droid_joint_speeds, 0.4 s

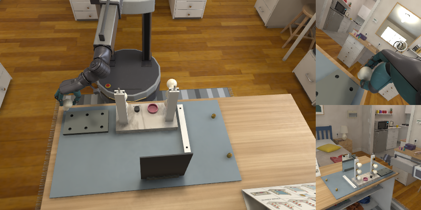R joints 3 84 250 121 68 -91, 834 -204 136, 19 -34 -92, 23 -90 38, 37, tips 15 18 122, 24 70 123, 7 70 123, -8 28 67, -17 30 58. Torso joints 638. Base. Camera 1414 148 973, -56 6 -83, 4 100 5

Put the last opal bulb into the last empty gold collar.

[-0.11, -0.24, -0.169, -1.60, -0.69, 0.59, 0.77, 0.002, -0.001, -0.001, 0.000, 0.000, 0.000, 0.000, 0.000, 0.000, 0.000, 0.000, -0.003, -0.001, 0.003, -0.002, 0.000, 0.000, 0.000, 0.000]
